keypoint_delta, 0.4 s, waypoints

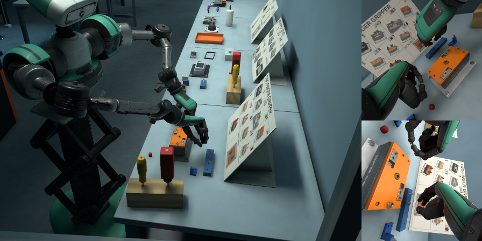R 83 794 1041, 48 79 -37, 61 0 80, 8, tips 14 36 124, 21 61 125, 4 57 125, -10 41 61, -21 38 55. L 22 812 1199, -4 99 -11, -87 2 49, 0, tips 18 -36 106, 19 -55 108, 6 -43 68, -9 -40 61, -20 -38 55. Base. Camera 883, 0 55 83, 100 0 0

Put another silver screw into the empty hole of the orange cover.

R500500500503500504498500497t501500500r500500500l501500500 L508486521480485443482485447t501497499i500503499m500500500r500500500l500500500 B500500500
